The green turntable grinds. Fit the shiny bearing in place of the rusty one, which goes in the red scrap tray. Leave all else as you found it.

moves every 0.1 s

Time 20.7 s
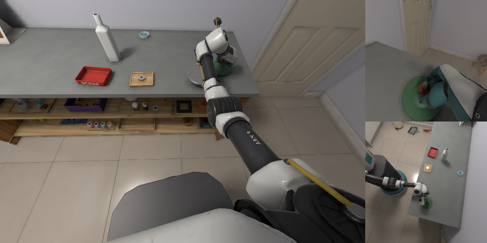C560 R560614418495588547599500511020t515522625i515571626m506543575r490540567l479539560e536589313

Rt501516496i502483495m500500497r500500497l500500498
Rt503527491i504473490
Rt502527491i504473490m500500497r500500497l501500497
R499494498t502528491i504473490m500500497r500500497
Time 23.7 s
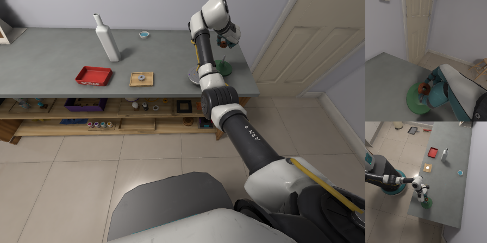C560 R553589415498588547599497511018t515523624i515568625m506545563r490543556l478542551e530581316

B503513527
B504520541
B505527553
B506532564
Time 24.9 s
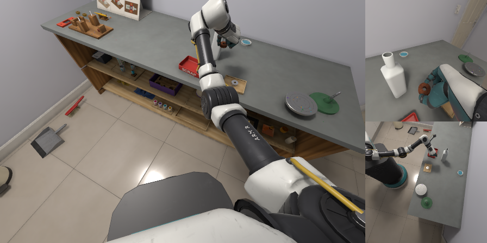C560 R554589415498588547599496511018t514523624i515568625m506545563r490543556l478542551e532581316

R502498498 B503514529
B501507515
hold
hold
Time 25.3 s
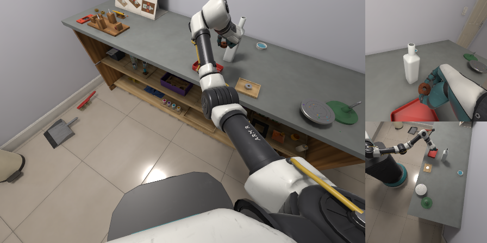C560 R554589415498588547599496511018t514523624i515568625m506545563r490543556l478542551e532581316

hold
hold
hold
hold
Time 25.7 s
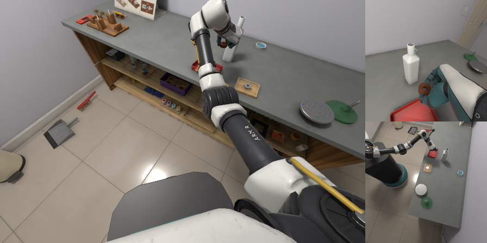C560 R554589415498588547599496511018t514523624i515568625m506545563r490543556l478542551e531581316

hold
R495503500499498500500
R489510501497495500500
R481520502495492500500
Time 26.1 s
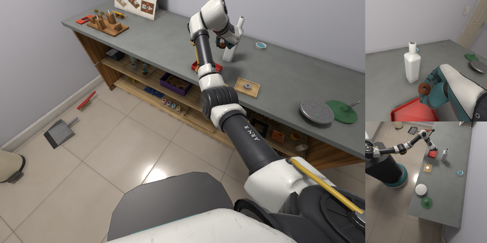C560 R552591416496589545599497514018t514523624i515568625m506545563r490543556l478542551e530581316

R475527503495489500500
R471535503495487501500
R470540502495486501500
R477540501497488501500
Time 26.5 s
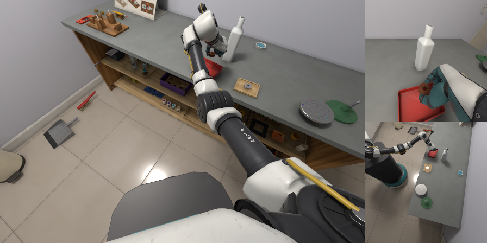C560 R541605417489592537595499530018t514523624i515568625m506545563r490543556l478542551e527585314

R485539500499492501500
R493533499500496500500
R497527498500499500500
R499519498
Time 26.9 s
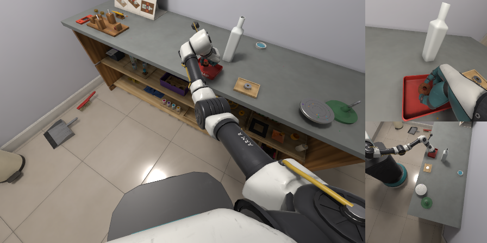C560 R537618417486593535593500537018t514523624i515568625m506545563r490543556l478542551e526589311

R500514498
R500506499
hold
hold
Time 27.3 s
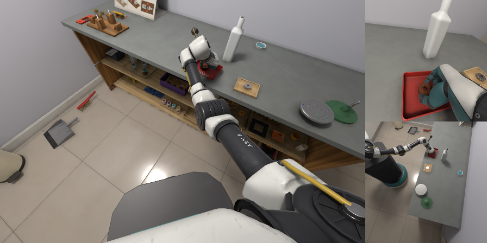C560 R537624417486593535593500537018t514523624i515568625m506545563r490543556l478542551e527590311

R500498498
hold
hold
Rt501510498i502490498
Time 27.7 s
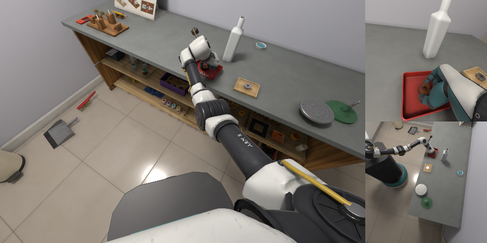C560 R537624417486593535593500537018t514523624i515568625m506545563r490543556l478542551e527590311

R499497499t500501500i500499500
R499496499t500498500i500502500
R499494499t500496500i500504500
R499489498t500491500i500510500m500499503r500499502l500499501
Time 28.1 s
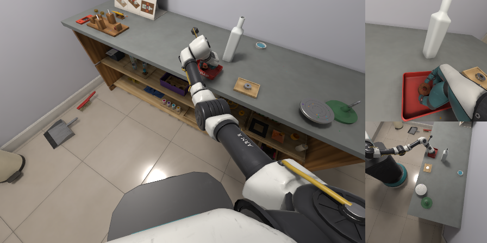C560 R537623417486593535593500537022t514521624i515571625m506545563r490543556l478542551e527590311

R500481498t501491500i500510500m500499507r500498505l500500503
R503472498t501494500i500506500m500498507r500499504l500499504
R509466496500501500500t501498500m500500506r500498506l501497504
R523469491501504501500m500500505r500499505l501498505
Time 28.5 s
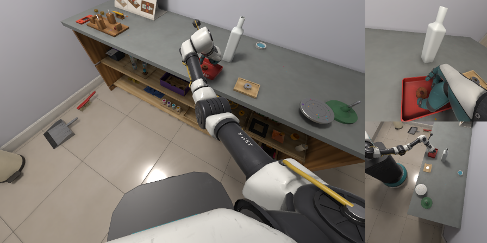C560 R539614417486593535593500537034t515513624i515580625m506543570r490541561l478540555e527589312

R536476486501506502500t500501500r500499504
R546485480501508503500
R549490477501508503500r500500502l500500501
R548496472502508502500l500500501
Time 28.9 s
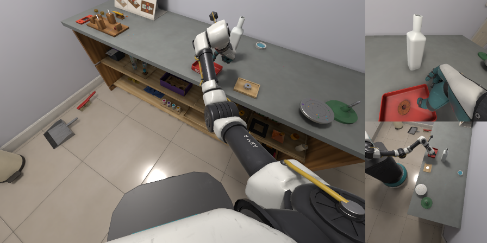C560 R555608411486591538596503528033t515513624i515580625m506543574r490540565l479539559e537594310

R547498470502507501500
R544501468502507500500
R543502466502507500500
R540505463502507499500
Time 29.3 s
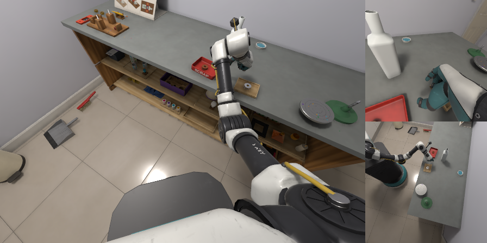C560 R573608399489590542598503518033t515513624i515580625m506543574r490540566l478539559e550604303

R538506461501507499500
R532507463501505498500
R526505467501504498500
R517504475
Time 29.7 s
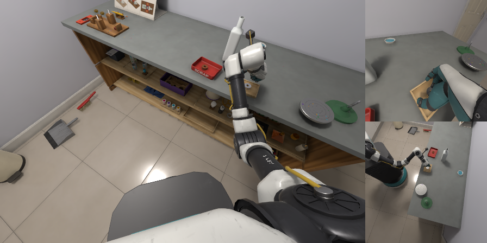C560 R586611385494589545599501511033t515513624i515580625m506543574r490540566l478539559e565612292

R511502482500502499500
R505501491
R502499496
hold
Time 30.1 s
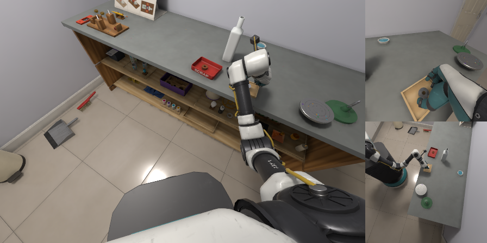C560 R590613381496589545600500509033t515513624i515580625m506543574r490540566l478539559e569613288

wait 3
R499498499
hold
R498498500
hold
R499498499
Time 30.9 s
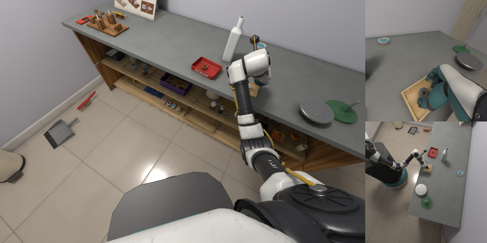C560 R589613381496589545600500509033t515513624i515580625m506543574r490540566l478539559e569613288

hold
hold
R500504498
R500511497
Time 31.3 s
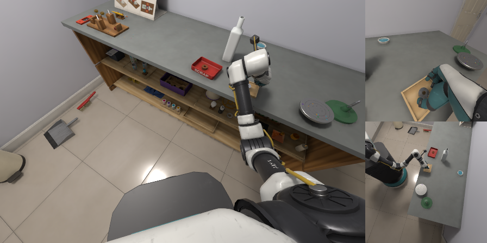C559 R590613381496589545600500509033t515513624i515580625m506543574r490540566l478539559e569613288

R500517496
R500518497
R500516498
R499513499
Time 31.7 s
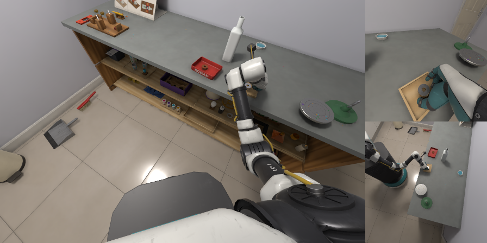C559 R590621380496589545600500509033t515513624i515580625m506543574r490540566l478539559e570615284

R499507499
hold
hold
hold
Rt500506500i500494500
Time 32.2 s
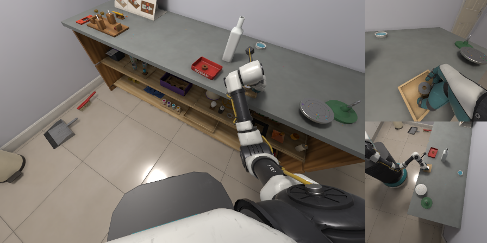C559 R590623380496589545600500509033t515513624i515580625m506543574r490540566l478539559e569616283

Rt500512500i500488500
Rt500512500i500489500
Rt501507499i501493499r500500499
Rt502516496i503484496m500500497r500500497l501500498
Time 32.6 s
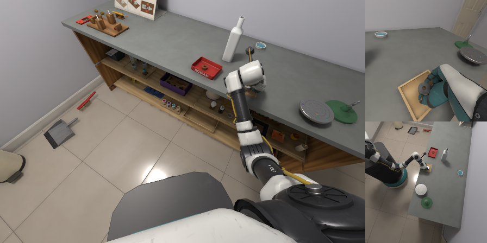C559 R590623380496589545600500509020t515523625i515571625m506543574r490541566l478539559e569616283

Rt502527491i504473490
R499497499t503529490i504471489m500500497r500500497l501500497
R499492499t503531489i505469488m500500497r500500497
R499485499t502530489i505470489m500500497l501500498
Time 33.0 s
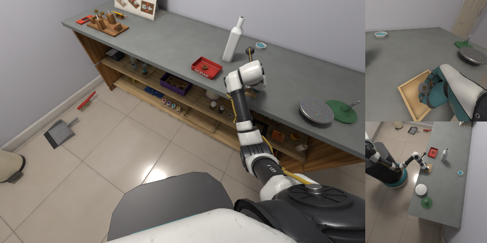C560 R590622380496589545600500509017t516525624i514569625m507543570r490540562l479539556e569616284

R500477499t502528490i505472490m500500497r500500497l500500498
R500473499t502526492i505474492m500500497l500500498
R499475499t501523493i504476493m500500497r500500497l500500498
R499481499t501522493i503477493m500500497r500501497l500501498
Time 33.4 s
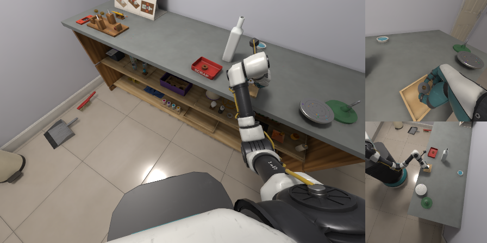C560 R590614380496589545600500509017t515525624i516570625m507543566r490540559l479539554e570613287

R499489499t501520494i502479493l500501498
Rt501518495i503480494m500501498
Rt500517496i503482495r500501499l500501499
Rm500501499l500501499
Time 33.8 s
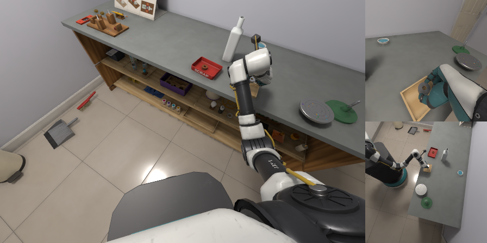C560 R590612380496589545600500509018t515524624i515569625m507544563r490541557l478541552e570613288

hold
R500496501500501500500t502519495i503482495r499501499l500501499
R502492505
R504486512501502500500
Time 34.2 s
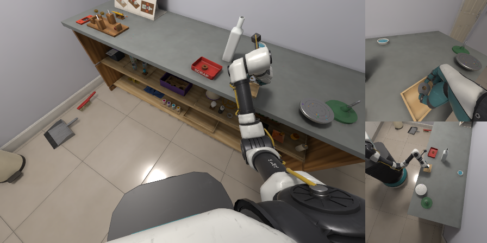C560 R590611381496589545600500509018t515524624i515569625m507545563r490542556l478542551e569612289

R505480517501503499500t502520494i503480494
R506475520501504499500t502521494i503479494r500501500
R506473520501504500500
R505476517501504500500t502522494i503478493
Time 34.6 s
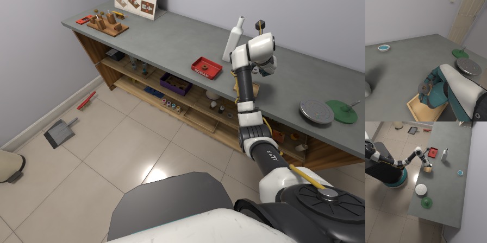C560 R593603389498589546600500504018t515524624i515569625m507545563r490543556l478542551e566605298

R503481512
R501487507
R500493502500501500500
hold
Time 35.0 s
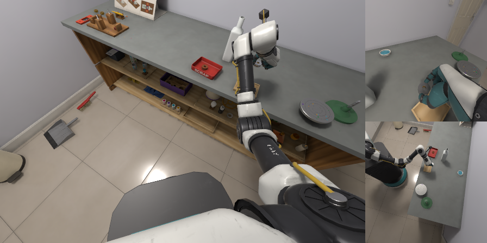C560 R594598392499589546600500502018t515524624i516569625m507545563r490543556l478542551e564601303

hold
hold
B500499497
B501496486
B503492471
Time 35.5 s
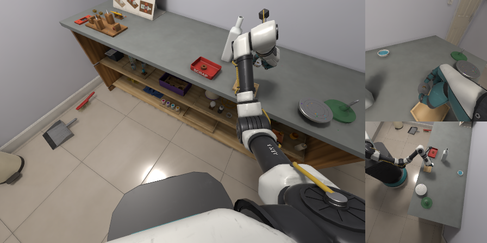C560 R594598392500589546600500501018t515524624i516569625m507545563r490543556l478542551e564601303

B505487456
B506483444
B506480434
B507479428
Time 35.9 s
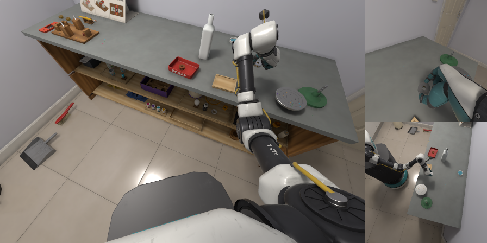C560 R594598392500589546600500501018t515524624i516569625m507545563r490543556l478542551e564601303

B507478426
B507478424
B506479429
B505482437
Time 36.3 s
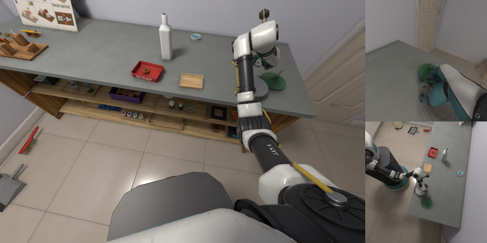C560 R594598392499589546600500501018t515524624i516569625m507545563r490543556l478542551e564601303

B505485448
B504489461
R498497499500500499500 B503493476
Rt503522494
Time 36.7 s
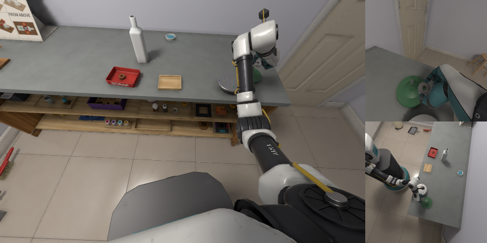C560 R593598392499589546600500501018t515524624i516569625m507545563r490543556l478542551e563601303

hold
hold
hold
hold
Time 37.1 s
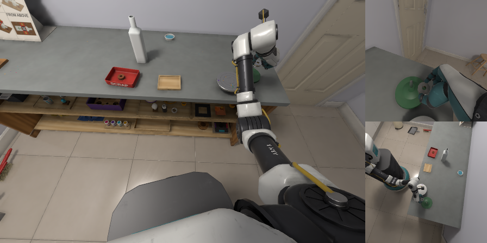C560 R594598392500589546600500501018t516524624i516569625m507545563r490543556l478542551e564601303

R502495504
R503492510
R505488519500501500500
R508490525500502500500
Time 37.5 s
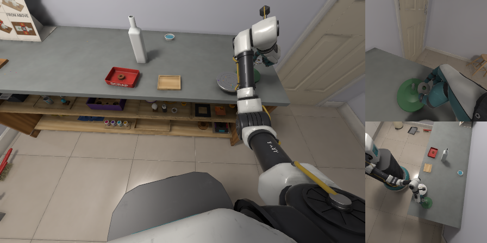C560 R595596396500589546600500501018t516524624i516569625m507545563r490543556l478542551e562597306

R509497526500503500500
R508507523500503500500
R505512514500503500500
R502511505
